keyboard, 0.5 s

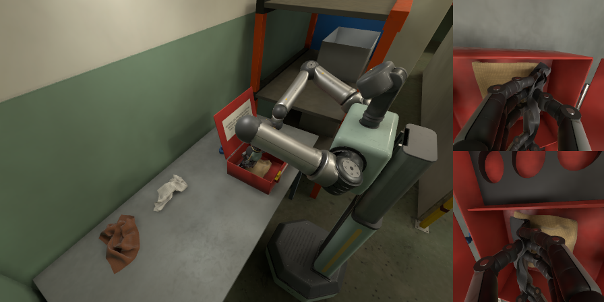R 203 907 971, -26 96 14, 79 29 -54, 2, tips 0 -17 143, 23 -5 144, 0 3 146, -23 -4 145. L 121 906 859, -22 96 20, -78 -29 56, 0, tips 0 14 144, 23 0 145, 0 -4 148, -23 4 144. Base. Camera 1016, -1 69 73, 100 1 0

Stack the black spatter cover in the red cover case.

R> d32 f36 s23 i3 j3 x2 L> d33 f36 s23 i2 j3 x1
